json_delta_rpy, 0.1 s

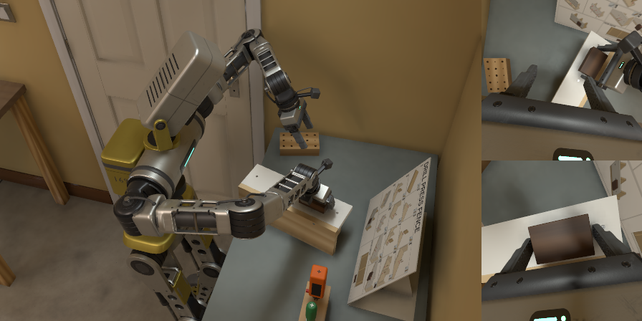R 459 137 160, 12 40 -91, 96 -29 0, 102. L 398 250 319, 43 0 -90, 1 -100 0, 82. Base. Camera 598 -909 1445, -24 65 -73, 96 29 -5

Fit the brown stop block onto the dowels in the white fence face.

{"right": {"position": {"x": 0.2, "y": 0.1, "z": 1.7}}}
